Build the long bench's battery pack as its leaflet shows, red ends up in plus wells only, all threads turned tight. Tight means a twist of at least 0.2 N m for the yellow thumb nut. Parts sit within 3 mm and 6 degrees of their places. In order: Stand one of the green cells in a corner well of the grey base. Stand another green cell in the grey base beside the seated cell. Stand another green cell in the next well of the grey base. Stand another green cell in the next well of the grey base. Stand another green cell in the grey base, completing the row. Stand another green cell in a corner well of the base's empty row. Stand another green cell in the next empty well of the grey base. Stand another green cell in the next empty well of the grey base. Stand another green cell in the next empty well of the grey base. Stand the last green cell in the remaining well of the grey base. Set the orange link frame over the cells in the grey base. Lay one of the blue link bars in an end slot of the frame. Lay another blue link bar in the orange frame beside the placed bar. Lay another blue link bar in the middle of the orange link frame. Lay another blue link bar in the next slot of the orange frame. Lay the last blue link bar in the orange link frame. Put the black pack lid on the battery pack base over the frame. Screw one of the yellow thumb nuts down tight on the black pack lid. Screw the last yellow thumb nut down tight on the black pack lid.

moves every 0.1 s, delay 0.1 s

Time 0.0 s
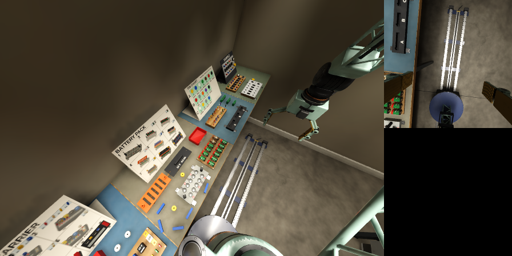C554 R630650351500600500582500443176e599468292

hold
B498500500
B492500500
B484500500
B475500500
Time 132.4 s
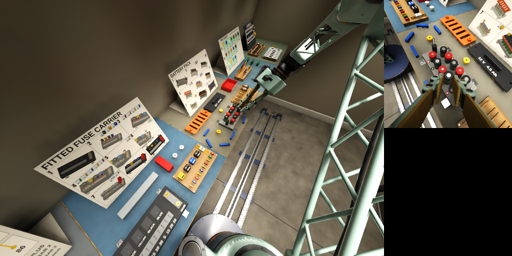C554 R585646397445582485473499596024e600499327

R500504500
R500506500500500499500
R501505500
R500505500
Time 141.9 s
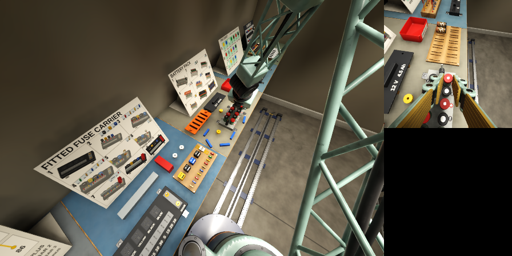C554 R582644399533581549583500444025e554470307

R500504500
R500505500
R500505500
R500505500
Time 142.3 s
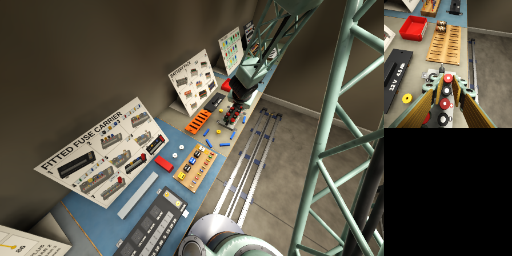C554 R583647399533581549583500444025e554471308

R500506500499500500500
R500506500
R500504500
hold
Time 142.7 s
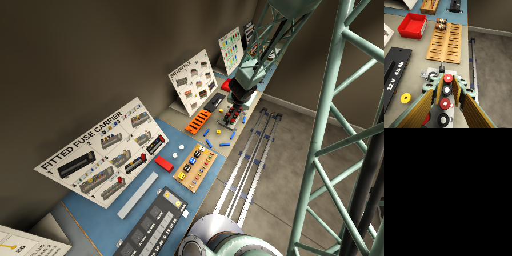C554 R583649399533581548583499444025e554472310

hold
hold
R500500500500500500510
R500500500500500499504
hold
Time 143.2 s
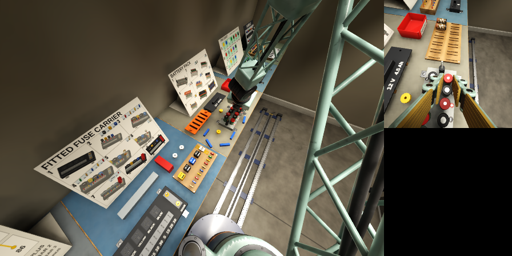C554 R583649399534581548583499444025e554473310

hold
hold
R500500500
R500498500
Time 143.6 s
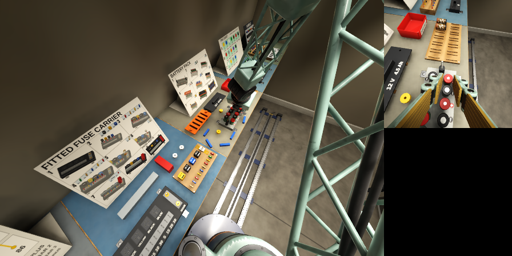C554 R583649399534581548583499444029e554473310

R499492500
R498485499499501499500
R493485498498502499500
R487488498497503499500
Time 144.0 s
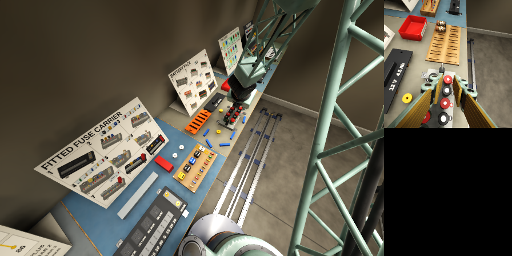C554 R581644398535581547582497443029e552470306

R480492496496504498500
R474495494494504497500
R469497493493504497500
R465498492493505498500
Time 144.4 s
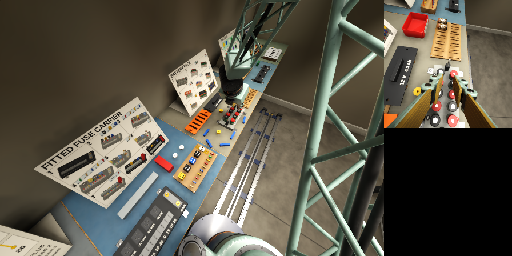C554 R570641396540583538578490439029e542469305

R458499489492504500500
R452499488491503502500
R448499487490503504500
R446501486489503506500
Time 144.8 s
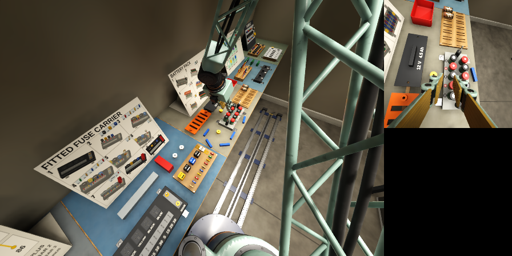C554 R550640391541588526575484436029e531469303

R445501486488501509500
R444502486488500513500
R449505487489499516500
R458510489490497518500
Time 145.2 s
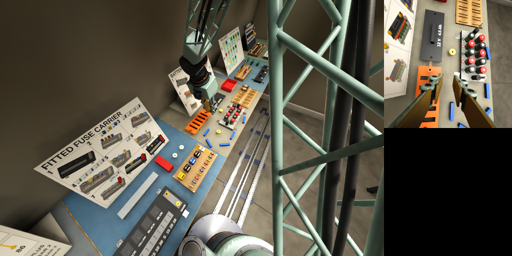C554 R526641384527596511577485438029e525470303

R469512491491497519500
R477511494493498517500
R484510497495498514500
R492512498497498510500
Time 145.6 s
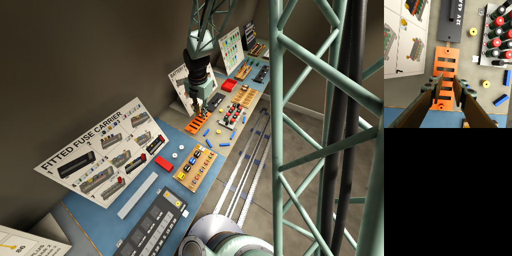C554 R514646381506600501582496443029e528472306

R499510499498499507500
R501505500
R501501500
hold
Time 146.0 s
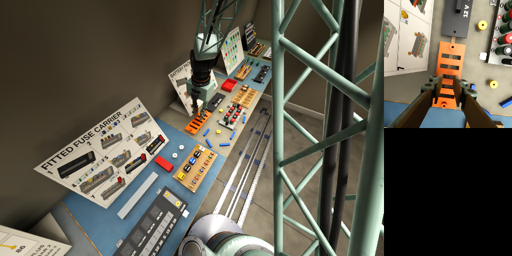C554 R514649381500600500583499444029e530473308

hold
R501502500500500500540
R501505500500500500540
R500506500500500500540
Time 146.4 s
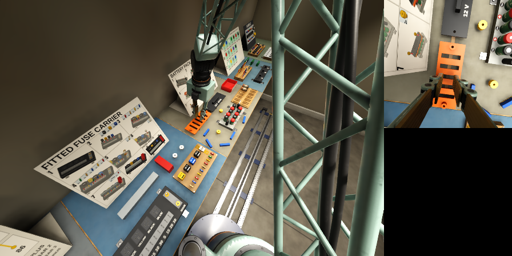C554 R514650381500600500583500444037e530473309

R500505500500500500540
R500504500501500500540
R500505500
R500505500
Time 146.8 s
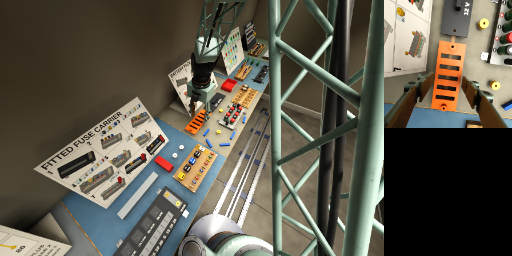C554 R514652381500600500583500444090e530474310

R500506501
R501506500
R500508500
R500510500
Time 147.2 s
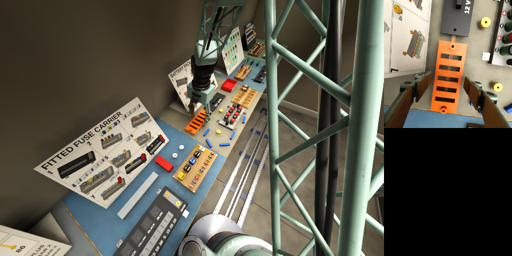C554 R514655381500600500583500444090e529476312

R500511500
hold
R500501500
hold
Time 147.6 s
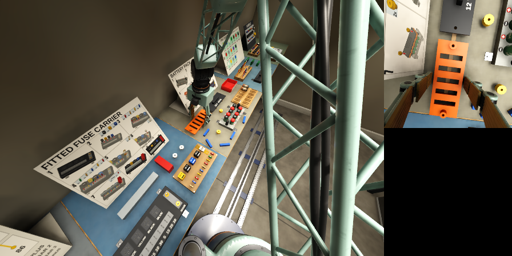C554 R514658381500600500583500444090e529477313

hold
R500500499500500500478
hold
R500500500
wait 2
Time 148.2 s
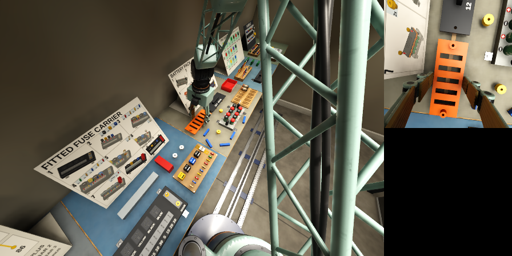C554 R514658381500600500583500444077e529477313

hold
R500499500
R501490500
R503479501
R510469502
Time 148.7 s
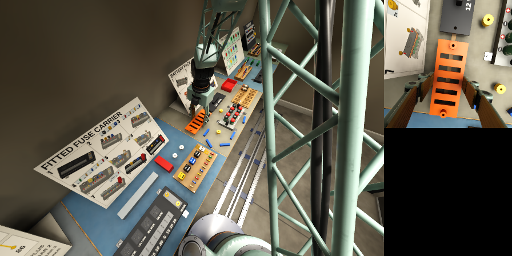C554 R514655381500600500583500444077e530475310

R517465504
R526460505
R534460507
R544473508
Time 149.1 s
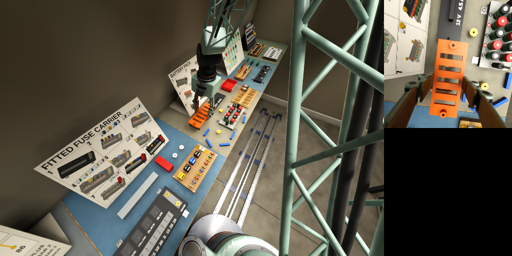C554 R523638383500600501583501444077e538467302

R552489510
R557499512
R558500511
R555500511
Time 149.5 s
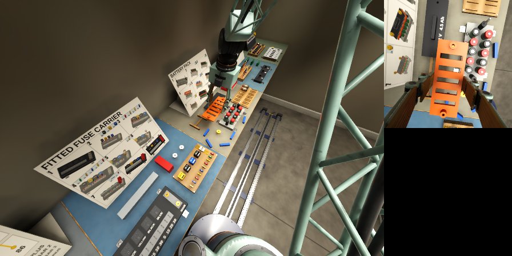C554 R546633387498600500583501444077e552467303

R551499510
R544499508
R535501507
R522507505
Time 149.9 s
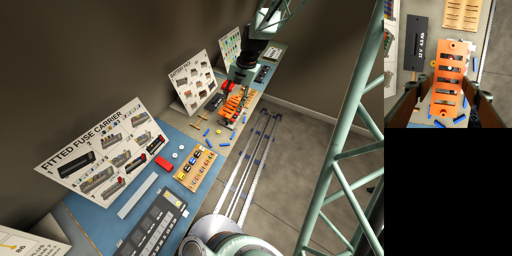C554 R567633391498600500583501444077e562469305

R510513502
R502510501
hold
R499499500
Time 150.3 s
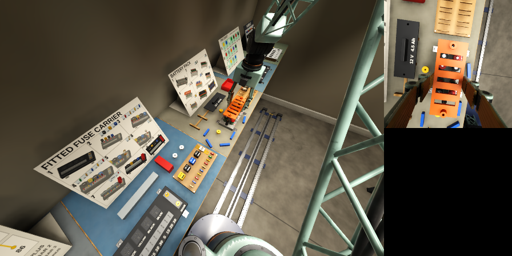C554 R571637392500600500583500444077e563470307

R500500500
R500501500
R500502500
R500504500
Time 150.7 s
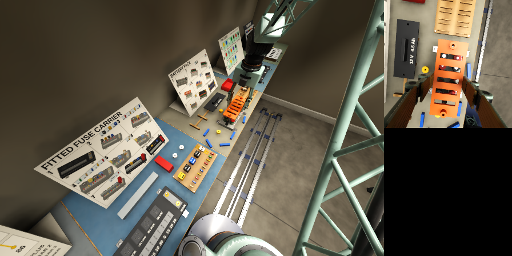C554 R571637392500600500583500444077e563470307

R500506500
R500506500
R500505500
R500505500
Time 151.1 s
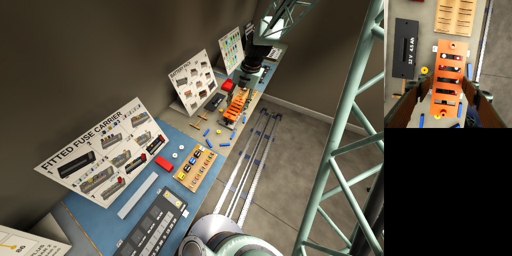C554 R571639392500600500583500444077e563471308

R500506500
R500506500
R500505500
R500505500
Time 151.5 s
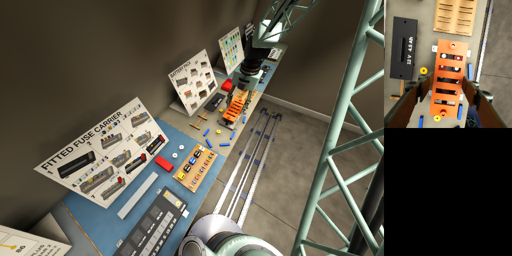C554 R571642392500600500583500444077e563473310

R500505500
R500505500
R500506500
R500506500
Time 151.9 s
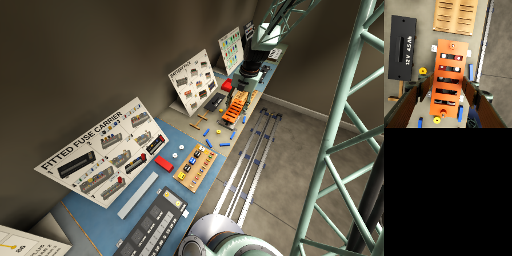C554 R571644392500600501583500444077e563474311

R500505500
R500505500
R500505500
hold
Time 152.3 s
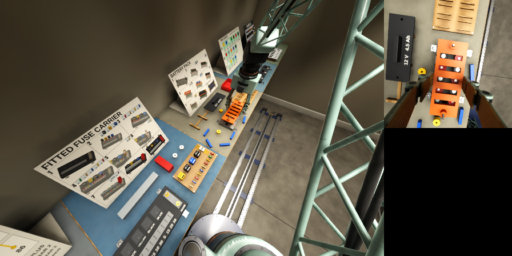C554 R571647392500600500583500444077e563475313

hold
R500500500500500500510
R500500499500500500509
hold
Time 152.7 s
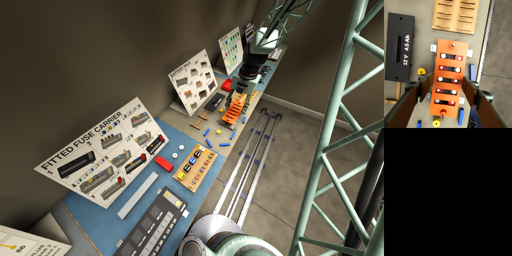C554 R571647392500600500583500444080e563475313

R500500500
hold
R499493498500498500500
R498483494500496500500
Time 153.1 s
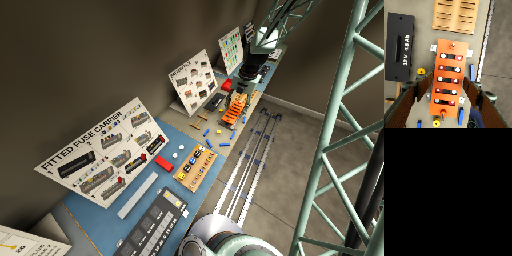C554 R571646391500600500583500445086e563474312

R493480482500491500500
R488485468500485500500
R483492456500483500500
R480496448499483500500
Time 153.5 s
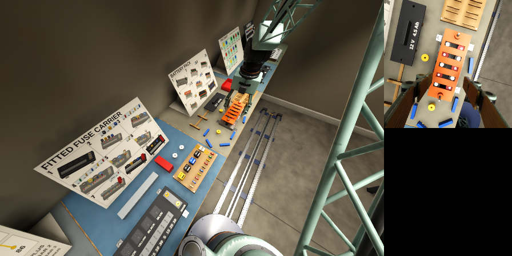C554 R566639379500600502592500462086e560465301

R478499444498484500500
R478499443498485500500
R480503445498485501500
R480510448498484501500
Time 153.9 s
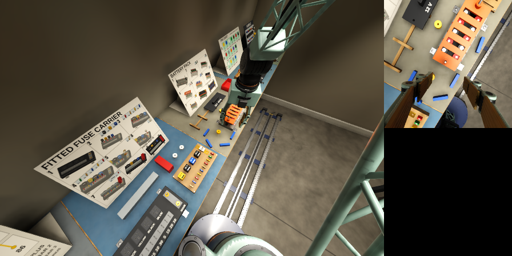C554 R557640355501600502599500485086e555457287

R484518456497484501500
R487522466497486501500
R492523478498489501500
R495520487498493500500
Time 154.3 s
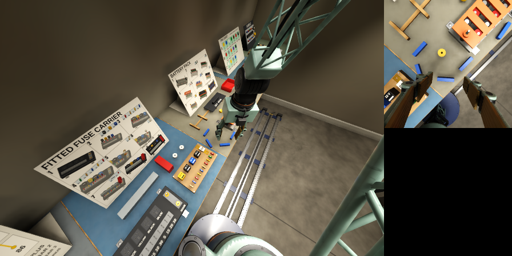C554 R551648339500600502600500506086e552457287

R498512494498497500500
R499505498
hold
hold
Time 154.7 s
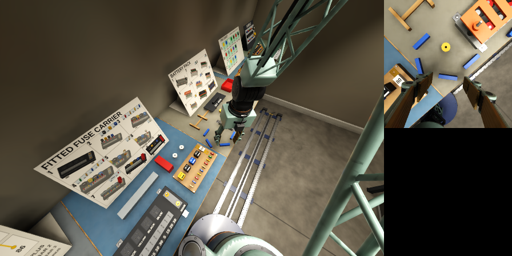C554 R550652337500600500600500509086e551459290

R500503500500500501486
R500505500
R500506501500500500500
R500505500
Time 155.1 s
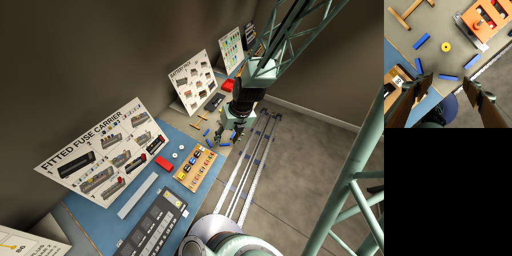C554 R550653338500600500600500509074e551460292

R500506500
R500507500
R500509500
R500510500
